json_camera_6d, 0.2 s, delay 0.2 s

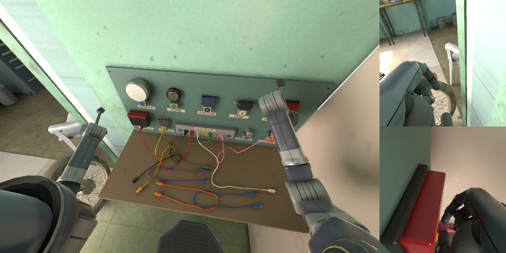R 423 -29 645, 15 18 97, 95 24 -19, 4, tips 14 34 106, 18 62 110, 7 45 63, -10 43 56, -22 42 51. L -508 26 764, -5 18 98, 98 18 2, 25, tips 16 -20 106, 16 -75 107, 6 -43 74, -10 -40 66, -22 -39 59. Base. Camera 757, 0 -65 -76
{"right": {"position": [0.423, -0.029, 0.645], "rotation": [0.264, -0.955, 0.137, 0.952, 0.235, -0.194], "gripper": 0.004, "thumb": [0.014, 0.034, 0.106], "index": [0.018, 0.062, 0.110], "middle": [0.007, 0.045, 0.063], "ring": [-0.010, 0.043, 0.056], "little": [-0.022, 0.042, 0.051]}, "left": {"position": [-0.508, 0.026, 0.764], "rotation": [0.172, -0.968, 0.183, 0.984, 0.179, 0.022], "gripper": 0.025, "thumb": [0.016, -0.020, 0.106], "index": [0.016, -0.075, 0.107], "middle": [0.006, -0.043, 0.074], "ring": [-0.010, -0.040, 0.066], "little": [-0.022, -0.039, 0.059]}, "base": [0.000, 0.000, 0.000]}

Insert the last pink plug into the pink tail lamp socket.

{"right": {"position": [0.417, -0.008, 0.601], "rotation": [0.226, -0.960, 0.162, 0.970, 0.206, -0.131], "gripper": 0.027, "thumb": [0.016, 0.017, 0.108], "index": [0.016, 0.075, 0.108], "middle": [0.007, 0.044, 0.072], "ring": [-0.010, 0.042, 0.060], "little": [-0.022, 0.040, 0.055]}, "left": {"position": [-0.414, 0.018, 0.790], "rotation": [0.401, -0.904, 0.150, 0.916, 0.390, -0.099], "gripper": 0.025, "thumb": [0.017, -0.019, 0.106], "index": [0.016, -0.075, 0.107], "middle": [0.006, -0.043, 0.074], "ring": [-0.010, -0.040, 0.065], "little": [-0.021, -0.039, 0.058]}, "base": [0.000, 0.000, 0.000]}
